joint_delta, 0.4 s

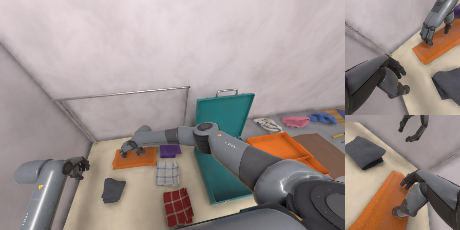R joints 63 7 -88 60 89 -31 -30, 513 185 55, 0 2 -100, 7 100 2, 66, tips 17 5 124, 27 88 125, 6 87 124, -16 88 121. L joints -18 26 7 122 27 -80 3, 407 394 142, -20 0 -98, -98 -1 20, 30, tips 17 -24 123, 26 -70 125, 6 -70 124, -15 -70 121. Torso joints 800. Base. Head -10 45. Camera 130 -14 757, 70 -12 -71, -17 -98 0

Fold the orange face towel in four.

R496497500495501502496501t500500500i500500500r500499500 L500500499499499501500500t500500500i500500500m500500500r500500500 B500500500
